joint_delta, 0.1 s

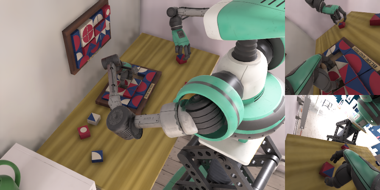R joints 72 54 -77 70 105 -107 -136, 438 -352 49, 0 0 -100, -88 47 0, 54, tips 15 12 125, 24 81 126, 6 81 125, -10 40 66, -21 39 60. L joints 61 21 -62 75 75 -62 -34, 542 -15 39, -1 1 -100, -27 96 1, 39, tips 15 -18 124, 24 -72 125, 6 -72 125, -10 -43 56, -22 -42 51. Torso joints 264. Base. Camera -163 788 1045, 42 -56 -72, -79 -61 1

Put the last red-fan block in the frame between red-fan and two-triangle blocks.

R488494498493491515493491t500504500i500495500m500495500r500500499l501500499 L502498498499497498502501t500501500i500499500m500499500r500501500l501500500 B500500500
